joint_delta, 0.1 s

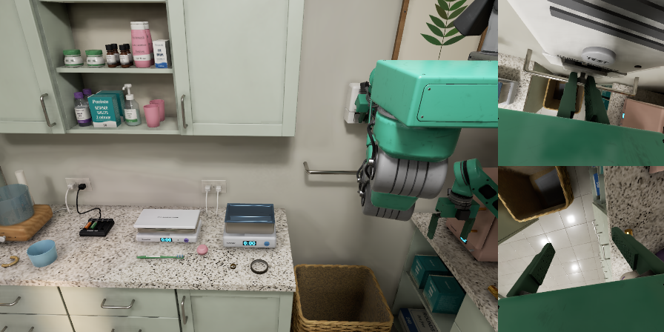R joints -16 -40 56 93 126 141 142, 330 -141 981, 0 0 -100, 0 -100 0, 104. L joints -15 37 24 76 125 129 144, 663 100 1280, 57 0 -82, 1 -100 0, 14. Torso joints 580. Base. Camera -558 530 1668, 90 2 -44, 3 -100 0

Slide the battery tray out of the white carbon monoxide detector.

R500500500500500500501500 L500493505506494507495486 B500500500
